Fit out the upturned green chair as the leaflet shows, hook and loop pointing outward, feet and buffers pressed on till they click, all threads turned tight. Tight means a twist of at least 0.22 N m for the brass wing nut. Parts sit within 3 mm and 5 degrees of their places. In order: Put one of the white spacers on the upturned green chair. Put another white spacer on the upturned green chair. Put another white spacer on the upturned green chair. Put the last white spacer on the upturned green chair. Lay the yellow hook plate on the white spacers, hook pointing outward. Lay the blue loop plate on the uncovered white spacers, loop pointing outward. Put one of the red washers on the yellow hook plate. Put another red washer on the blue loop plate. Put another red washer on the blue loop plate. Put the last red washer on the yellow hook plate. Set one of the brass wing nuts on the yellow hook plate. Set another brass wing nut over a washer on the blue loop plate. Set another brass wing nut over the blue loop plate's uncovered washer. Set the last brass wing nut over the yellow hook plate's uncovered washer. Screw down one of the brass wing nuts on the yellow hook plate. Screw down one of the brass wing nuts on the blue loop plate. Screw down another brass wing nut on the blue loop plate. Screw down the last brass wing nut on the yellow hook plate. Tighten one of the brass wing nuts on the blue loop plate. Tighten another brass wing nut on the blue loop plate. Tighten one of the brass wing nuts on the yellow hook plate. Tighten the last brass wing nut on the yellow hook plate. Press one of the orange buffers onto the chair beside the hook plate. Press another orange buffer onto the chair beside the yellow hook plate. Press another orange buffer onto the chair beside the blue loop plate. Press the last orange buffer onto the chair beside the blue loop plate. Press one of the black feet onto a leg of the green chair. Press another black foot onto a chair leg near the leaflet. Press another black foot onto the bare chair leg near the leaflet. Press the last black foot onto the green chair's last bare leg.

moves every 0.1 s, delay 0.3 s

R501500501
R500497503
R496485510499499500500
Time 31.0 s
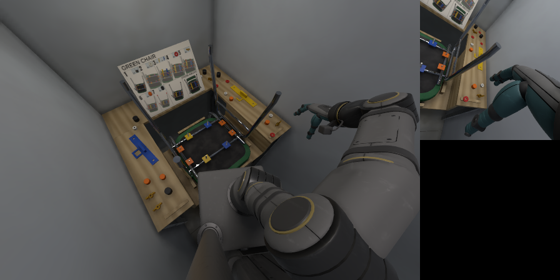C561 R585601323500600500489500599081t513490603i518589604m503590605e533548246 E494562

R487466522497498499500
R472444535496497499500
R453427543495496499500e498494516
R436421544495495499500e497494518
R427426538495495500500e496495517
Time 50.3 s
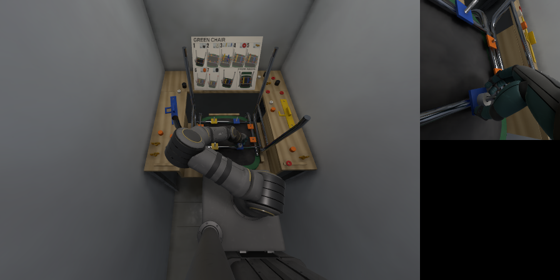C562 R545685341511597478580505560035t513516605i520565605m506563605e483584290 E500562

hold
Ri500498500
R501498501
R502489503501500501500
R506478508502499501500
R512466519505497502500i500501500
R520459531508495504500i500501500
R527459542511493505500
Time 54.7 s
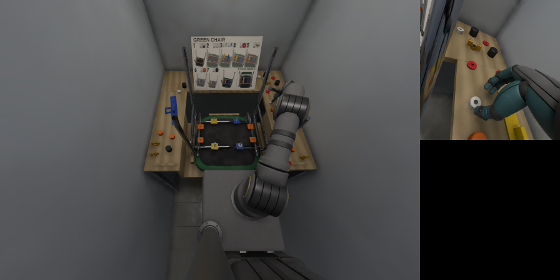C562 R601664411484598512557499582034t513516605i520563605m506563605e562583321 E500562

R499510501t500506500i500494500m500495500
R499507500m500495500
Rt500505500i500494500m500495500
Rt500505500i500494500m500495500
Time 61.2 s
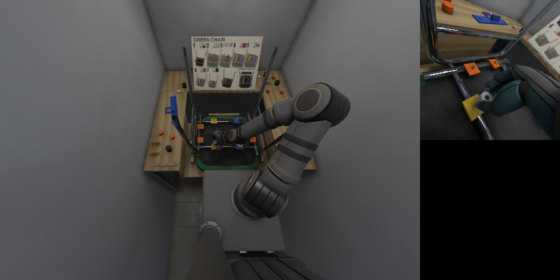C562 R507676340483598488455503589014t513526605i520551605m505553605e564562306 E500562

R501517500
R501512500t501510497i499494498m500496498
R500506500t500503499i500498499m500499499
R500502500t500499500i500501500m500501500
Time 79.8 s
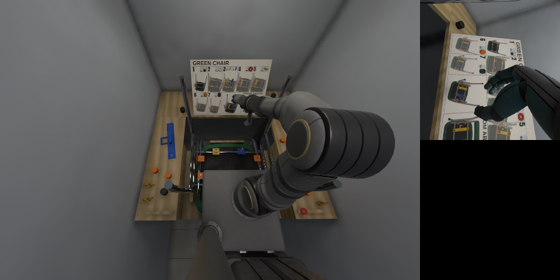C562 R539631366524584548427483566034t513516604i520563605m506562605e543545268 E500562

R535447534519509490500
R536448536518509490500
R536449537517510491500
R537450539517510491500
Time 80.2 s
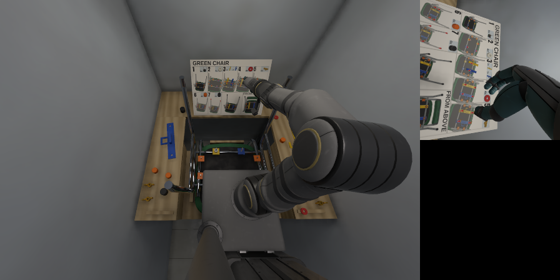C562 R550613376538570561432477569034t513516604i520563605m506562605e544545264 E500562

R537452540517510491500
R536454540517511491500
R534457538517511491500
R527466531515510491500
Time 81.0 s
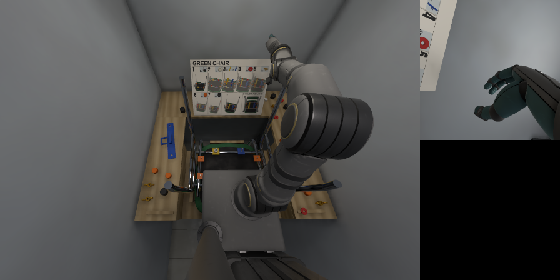C562 R572583399562537569441463572034t513516604i520563605m506562605e543546275 E500562

R501499501
hold
hold
R500500501
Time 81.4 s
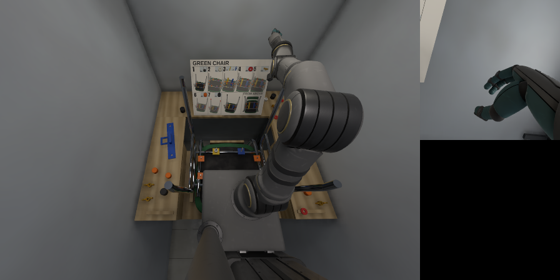C562 R574581401566531569443462572034t513516604i520563605m506562605e543547278 E500562

R496501506498499501500
R491504513494498503500
R486507522490496504500
R483511528485496507500
R485511531482498509500
R491510529481501512500
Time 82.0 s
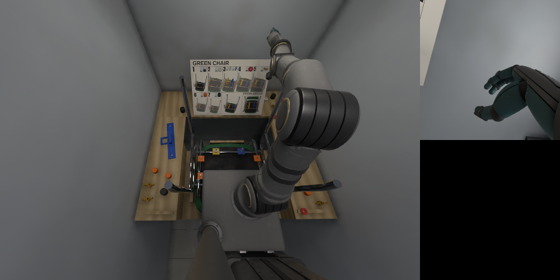C562 R572581404565534568442463573034t513516604i520563605m506562605e542547279 E500562

R502505525482505514500
R514499518484509516500
R525492511487512517500e530515519
R530488504490513516500e528514514
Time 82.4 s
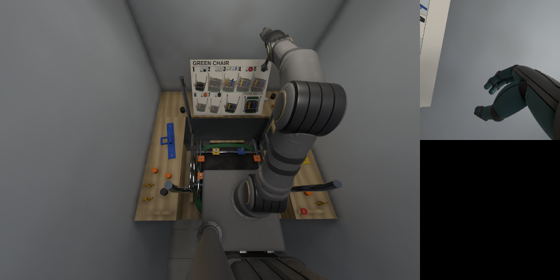C562 R567586413559553561444472578034t513516604i520563605m506562605e544550287 E500562

R532487499493513513500e525511509
R526488496496510510500e518508505
R516492497498507506500e511504502
Re505502501
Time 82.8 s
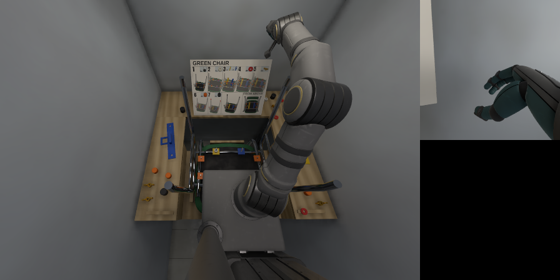C562 R574584416555570545458476588034t513516604i520563605m506562605e553555294 E500562

hold
R501500500
R501500500
hold
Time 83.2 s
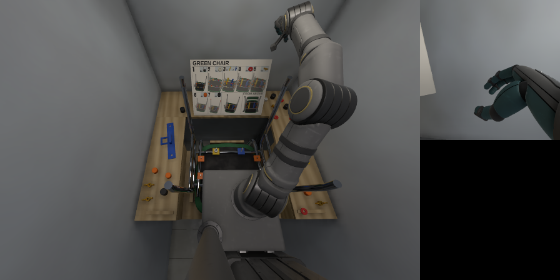C562 R579582415553575539467476591034t513516604i520563605m506562605e557557295 E500562

hold
R501501500499500503500
R501504500496502506500
R504513500493503511500
R507525500490504515500
R513539500489505518500
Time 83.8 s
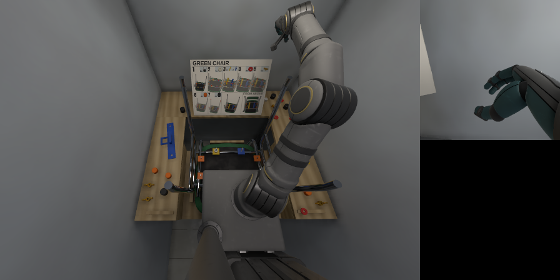C562 R580582415552576539468476591034t513516604i520563605m506562605e558557295 E500562

R519549501488505520500
R526554502488507521500
R530554503488508521500
R533554504490509521500
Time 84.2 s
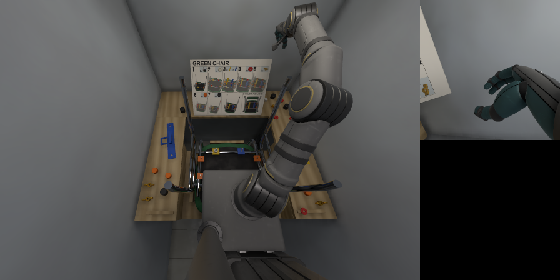C562 R582591414541587528475481595034t513516604i520563605m506562605e561561299 E500562

R535554504491510522500
R532557504493510522500
R528562503494510523500
R521567502496509522500
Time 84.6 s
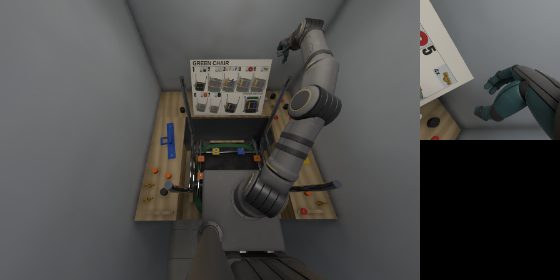C562 R590608415522597514487489599034t513516604i520563605m506562605e567571306 E500562

R514571500497508521500
R508573499498507520500
R503574498499506519500
R500572498500505517500
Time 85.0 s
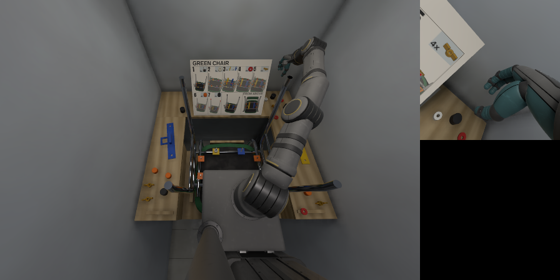C562 R598628416498600506500494600034t513516604i520563605m506562605e572588314 E500562

R498568497501504515500
R497557498501503512500
R498545497500503509500
R499529497
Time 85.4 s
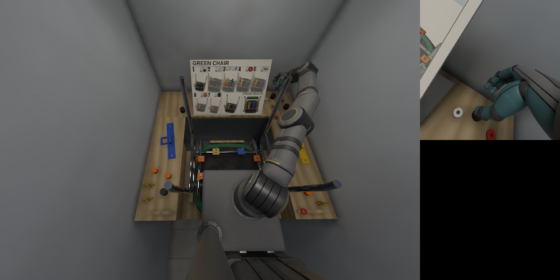C562 R598651415478597506507496600034t513516604i520563605m506562605e576602316 E500562

hold
hold
hold
hold
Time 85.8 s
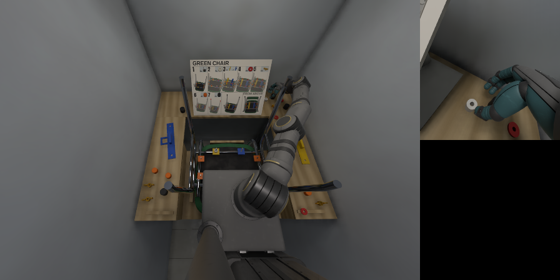C562 R596663419469595507511497599034t513516604i520563605m506562605e574612321 E500562

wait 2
R497507501
R495514502e493512503
R493520502500500501500e493514502
R493521502e493515501
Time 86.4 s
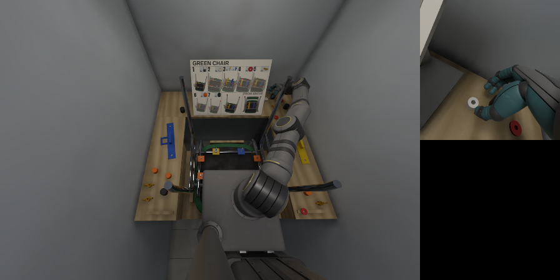C562 R597665414469595506511497599034t513516604i520563605m506562605e576614316 E500562

R494519501e494513500
R495515500t500503500i500498500m500498500e493513502
R497510500t500505500i500496500m500495500e493509501
R498506500
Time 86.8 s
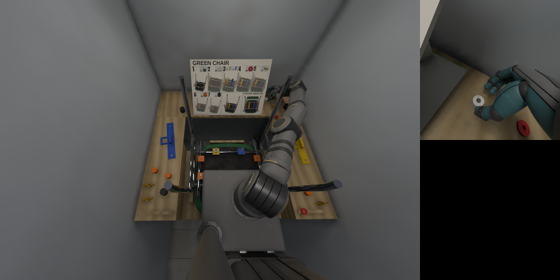C562 R596670415468595506511497599034t513516604i520563605m506562605e574617317 E500562

Rt500504500i500496500m500495500
Rt500504500i500496500m500495500
Rt500504500i500496500
R500501500500500500500t500504500i500496500m500495500
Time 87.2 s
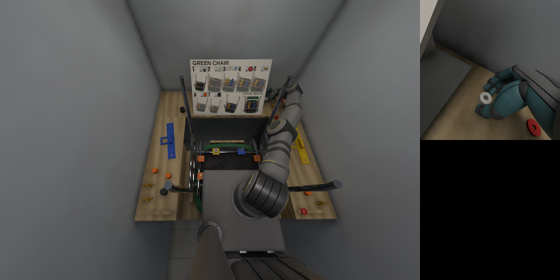C562 R594674415468595507511497599027t513520604i520560605m506559605e572620317 E500562

Rt500504500i500496500m500495500
Rt500504500i500496500
Rt500501500i500499500m499500500
Rt500506498i500499499m499498499
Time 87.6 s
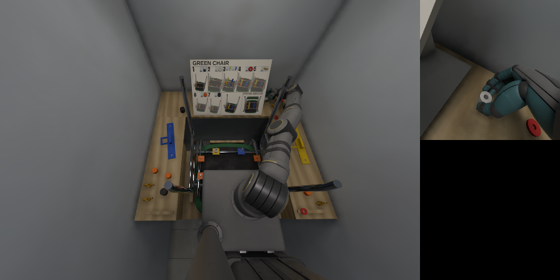C562 R594674415468595507511496599019t513523604i520555605m506555605e572620317 E500562

Rt501511497i499496499m499496498
Rt501514495i499494498m500494497
R500499500t501512496m500494498
R500488501t501512496i499493498m500493498e504491500
R499474503e507480499
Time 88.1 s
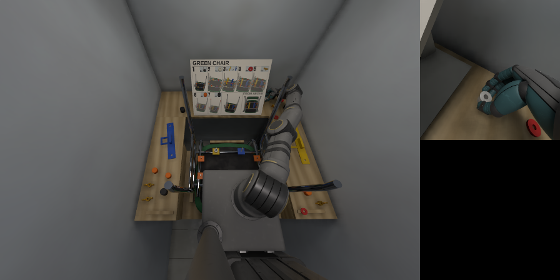C562 R594674415468595507511496599016t513525604i520554605m505554605e572620317 E500562

R499455501499500500500t500508498i499495499m500495499
R499442498499499501500e517446490
R498432493498499501500e514441489
R497428490498498501500
